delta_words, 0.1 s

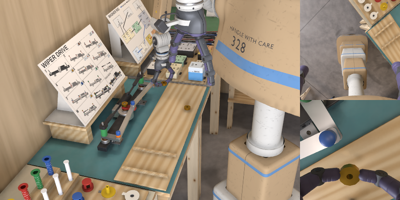R 8 839 1436, -1 100 1, 78 0 63, 23, tips 0 -21 129, 0 19 130. L 69 389 738, 0 100 0, -54 0 84, 126, tips 0 75 146, 0 -74 147. Base. Camera 915, -4 54 84, 100 7 0

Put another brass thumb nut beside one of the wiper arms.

R left 32 up 47 away 13 ccw 11 tipright 1 close 15t500507497i500489495 L right 0 tipaway 0 B500500500
